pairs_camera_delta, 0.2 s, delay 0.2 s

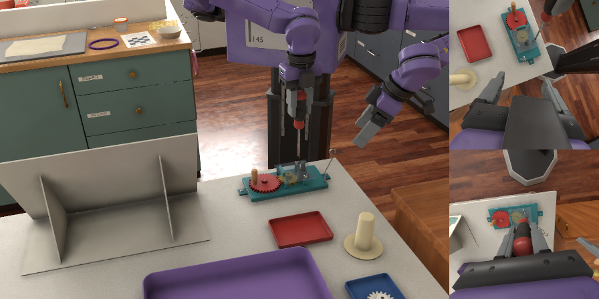R 189 -101 1150, 6 85 52, 96 -19 21, 30. L 330 -43 1100, -42 68 60, 31 -52 80, 80. Base. Camera 730, -6 -85 -52

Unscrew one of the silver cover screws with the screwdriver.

R: position x=-1 y=-1 z=-1 rotation rx=+3.2 ry=+55.0 rz=+34.5 grip=-10 | L: position x=+0 y=+0 z=+0 | base forward=+0 left=+0 turn_left=+0.0
